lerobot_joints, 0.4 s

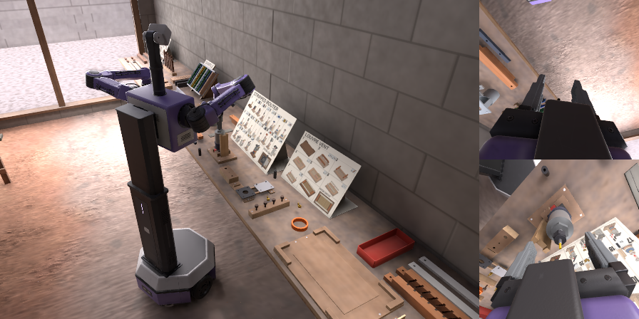R joints 115 18 60 101 90 78 102, 452 -23 223, 0 0 -100, 78 62 0, 94. L joints 59 114 116 121 -52 -97 -116, 330 501 251, 0 0 -100, -43 90 0, 52. Torso joints 814. Base. Camera -938 -1329 1131, 66 54 -52, 63 -77 -1
{"right_j1.pos": 115.3, "right_j2.pos": 17.7, "right_j3.pos": 60.3, "right_j4.pos": 101.2, "right_j5.pos": 89.6, "right_j6.pos": 78.1, "right_j7.pos": 101.7, "right_grip.pos": 100, "left_j1.pos": 58.9, "left_j2.pos": 113.9, "left_j3.pos": 115.5, "left_j4.pos": 120.7, "left_j5.pos": -52.1, "left_j6.pos": -96.9, "left_j7.pos": -116.1, "left_grip.pos": 55, "t1.pos": 814.1, "forward.pos": 0.0, "left.pos": 0.0, "turn_left.pos": 0.0}

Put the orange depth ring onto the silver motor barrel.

{"right_j1.pos": 120.3, "right_j2.pos": 29.5, "right_j3.pos": 54.4, "right_j4.pos": 103.9, "right_j5.pos": 89.9, "right_j6.pos": 84.1, "right_j7.pos": 98.4, "right_grip.pos": 100, "left_j1.pos": 58.8, "left_j2.pos": 113.8, "left_j3.pos": 115.5, "left_j4.pos": 120.7, "left_j5.pos": -52.1, "left_j6.pos": -96.9, "left_j7.pos": -116.1, "left_grip.pos": 55, "t1.pos": 814.0, "forward.pos": 0.0, "left.pos": 0.0, "turn_left.pos": 0.0}
